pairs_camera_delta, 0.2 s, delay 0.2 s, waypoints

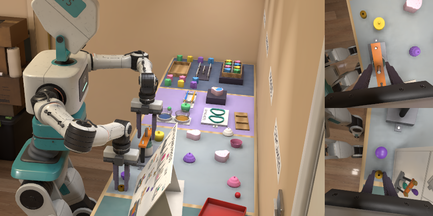R -160 309 1802, -4 91 42, 98 11 -15, 27. L -70 121 1998, -3 91 42, 98 10 -15, 50. Base. Camera 1049, 4 -91 -42

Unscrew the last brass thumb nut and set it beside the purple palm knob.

R: position x=+0 y=-1 z=+0 grip=+19 | L: rotation rx=+0.0 ry=+0.1 rz=-0.1 grip=-40 | base forward=+0 left=+0 turn_left=+0.0
